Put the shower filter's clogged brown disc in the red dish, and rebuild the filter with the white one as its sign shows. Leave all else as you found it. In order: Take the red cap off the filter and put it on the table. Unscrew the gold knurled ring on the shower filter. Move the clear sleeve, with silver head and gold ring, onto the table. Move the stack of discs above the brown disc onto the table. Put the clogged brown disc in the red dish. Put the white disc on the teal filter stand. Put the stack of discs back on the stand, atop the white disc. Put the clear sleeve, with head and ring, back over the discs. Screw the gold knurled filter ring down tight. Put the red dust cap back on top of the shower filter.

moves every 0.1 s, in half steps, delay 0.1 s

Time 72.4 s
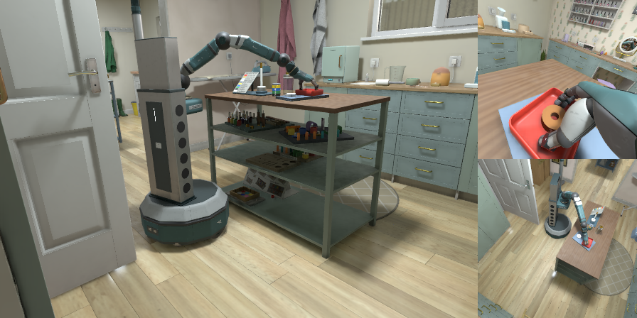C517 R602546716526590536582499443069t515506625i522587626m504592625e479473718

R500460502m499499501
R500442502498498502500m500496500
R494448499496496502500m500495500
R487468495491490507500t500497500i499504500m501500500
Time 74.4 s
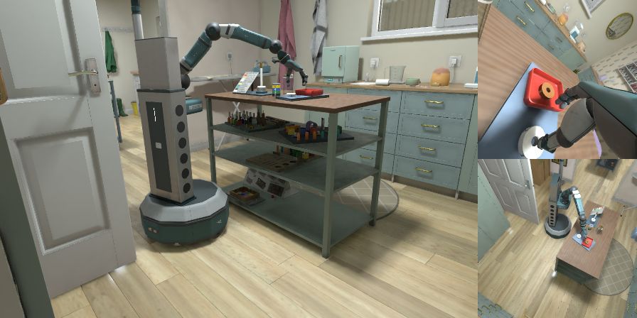C517 R580535705504598479599500516073t515503625i521591626m504591626e465458718

R471512489475474495500
R475516491479476494500
R481524494483484496500
R487524495490490497500
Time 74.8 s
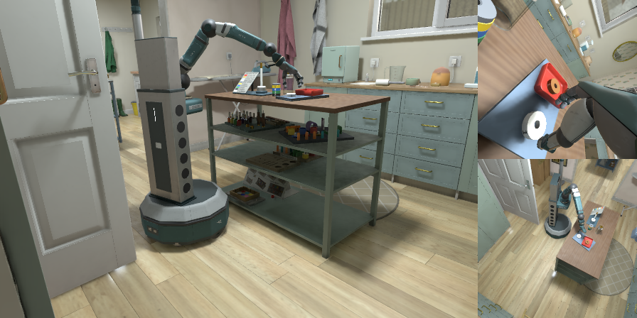C517 R574538703513593465594500534073t515503625i521591626m504591626e460455718

hold
hold
R500500500500500500500
hold
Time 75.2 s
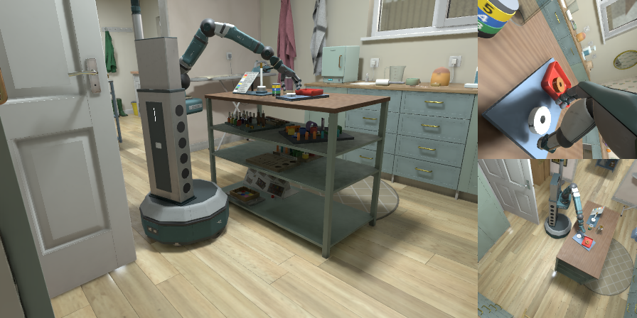C517 R573540702515591462593500537073t515503625i521591626m504591626e460455718

R500510500
R500526502
R500538502t500504500i500497500m500495500
R500538502
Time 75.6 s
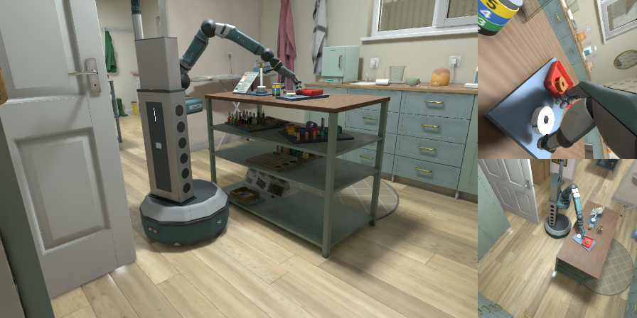C517 R573544702515591462593500537072t515503625i521591626m504591626e461455718

R500526500i500496500
R500512500t500503500i500497500m500497500
Ri500496500
Rt500503500i501498500m500498499
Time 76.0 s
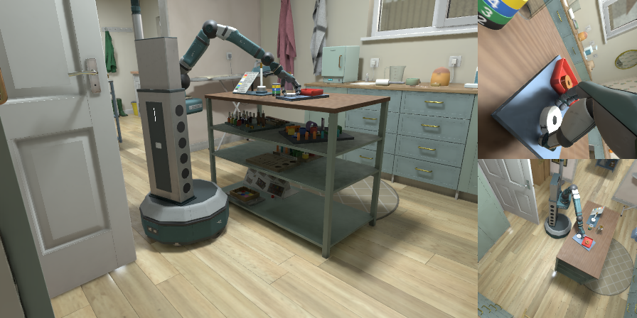C517 R574548702515591462593500537063t515508625i520587626m505585626e463457718

Rt500508500i501494500m500497499
Rt500512499i501492500m500496499
Rt500515498i500489499m500494499
Rt501514498i500488499m500493499
Rt500512498i500489499m500491499
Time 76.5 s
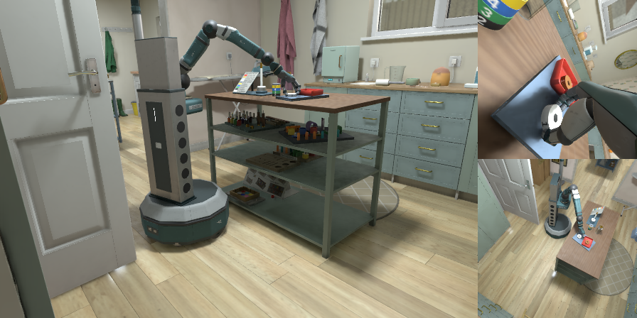C517 R574548703515591462593500537049t516518624i521582625m505582625e463457718

Ri500489499m500491499
R498500498t500513498m500491499
R498490498
R500474498
R498454504
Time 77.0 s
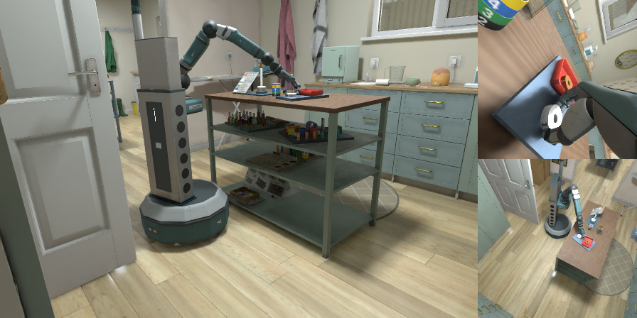C517 R573547702515591462593500537047t515517624i521579625m504579625e462456718

R493442513500498500500
R484436532500494500500
R474438551500490500500
R466438568500488500500
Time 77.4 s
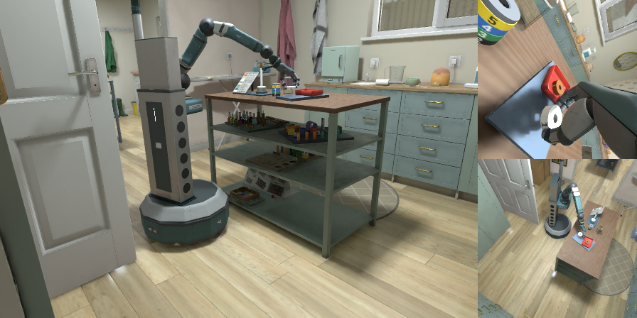C517 R572537705516591462592500538047t515517624i521579625m504579625e457453719

R463436577500486500500
R461436581500486502500
R461434583500486502500
R461436583500484500500
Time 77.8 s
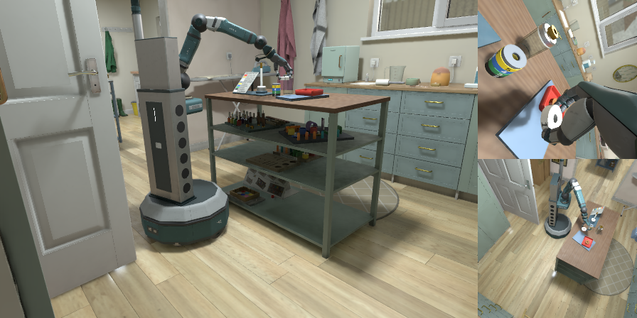C517 R563522722520591464588500548047t515517624i521579625m504579625e444446724

R459436583500484500500
R459436583500484500500
R461434583500484502500
R460438585500482502500
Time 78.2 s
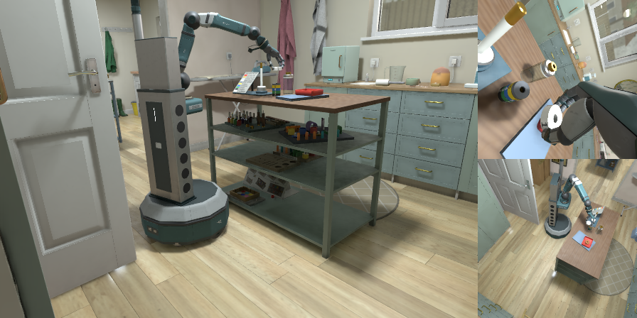C517 R556510737524591466582500557047t515517624i521579625m504579625e436444726

R458444590500482500500
R455456594502480500500
R453472596500480500500
R453488596500478500500
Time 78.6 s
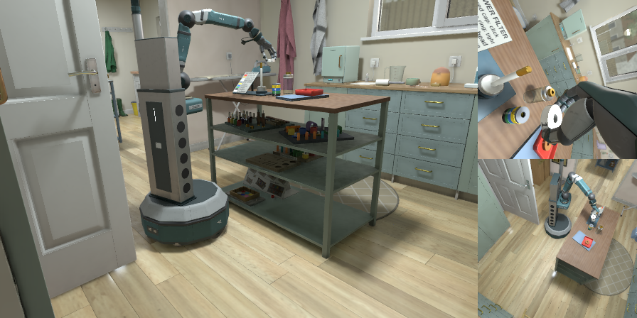C517 R547498755528591470574500567047t515517624i521579625m504579625e428442727

R455500594500480500500
R461508583500482502500
R473514562500488502500
R482512538502492500500
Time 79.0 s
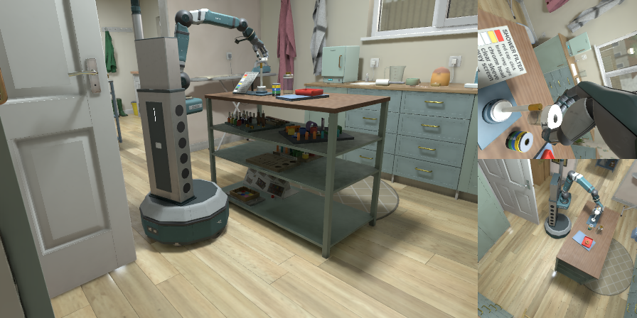C517 R538498774532591474562501578047t515517624i521579625m504579625e425441729

hold
R497502506
hold
hold
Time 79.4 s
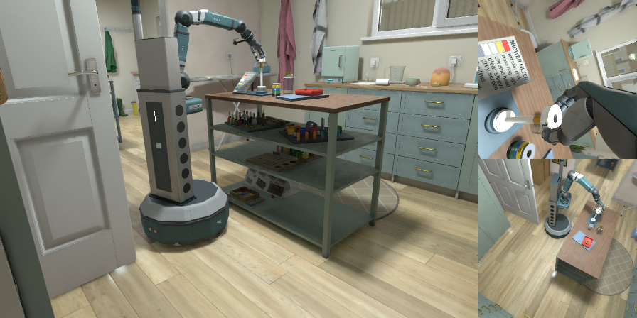C517 R536499778533591476560500580047t515517624i521579625m504579625e424441729

R500504496
R499510494
R500516496
R500524498
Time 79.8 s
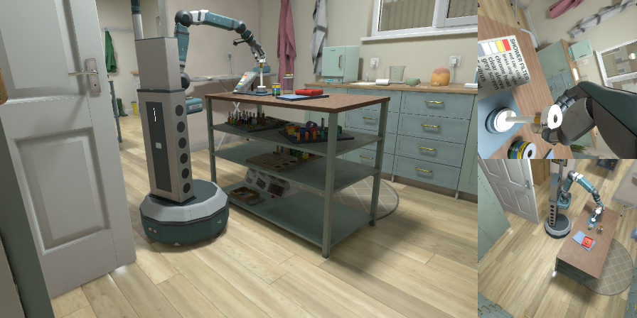C517 R536501777533591475561500580047t515517624i521579625m504579625e424441729

R500542500
R500558500
R500572500
R500580500
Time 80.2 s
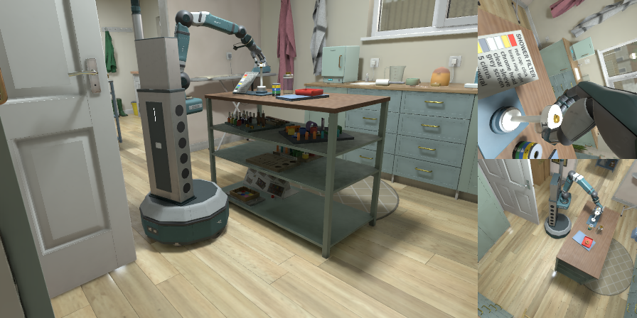C517 R536508777533591475561500580047t515517624i521579625m504579625e425441729

R500586500
R500586500500500500500
R498582500
R498576500
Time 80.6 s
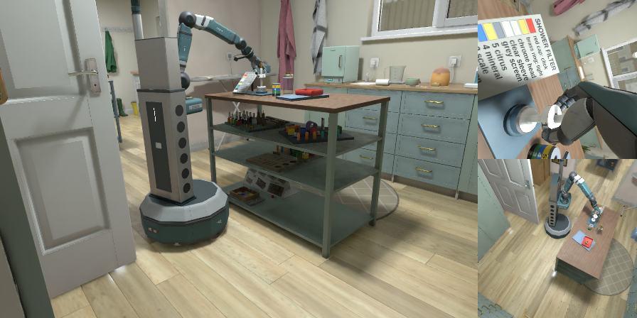C517 R536526777533591475561500580047t515517624i521579625m504579625e430442731

R498556500
R500536500t500511498i500494499m500495499
R500516500t500504500i500498500m500498500
Rt500499500i500501500m500501500
